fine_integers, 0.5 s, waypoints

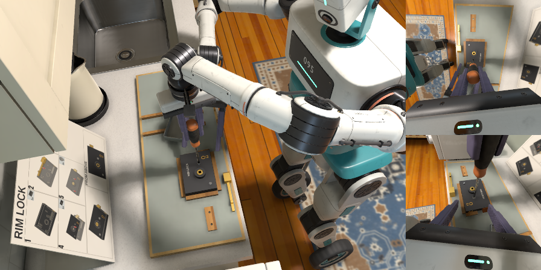R 441 -46 983, 36 60 -71, 86 -52 0, 90. L 465 -5 1114, 1 0 -100, 100 -2 1, 28. Base. Camera 565 574 1932, -12 -56 -82, -94 34 -9
44100,-4576,98261,-22655,-12828,-9336,9004,46501,-523,111396,22387,21961,31,2850,0,0,0

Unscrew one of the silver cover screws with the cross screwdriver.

44120,-4565,98245,-22657,-12823,-9325,9004,46504,-49,112479,22734,21616,28,5,-6,1,1
